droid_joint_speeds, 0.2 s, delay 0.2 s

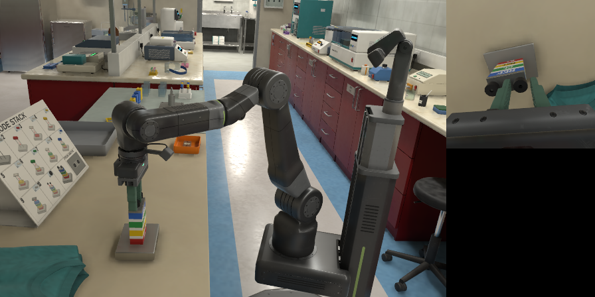R joints -49 32 58 0 90 -141, 468 367 149, 0 0 -100, -16 99 0, 33. Torso joints 252. Base. Camera 65 1204 664, 20 -91 -37, -97 -23 4

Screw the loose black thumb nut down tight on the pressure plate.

[0.01, -0.02, 0.03, 0.02, -0.04, -0.21, 0.70, 0.000, 0.000, 0.000, 0.00]
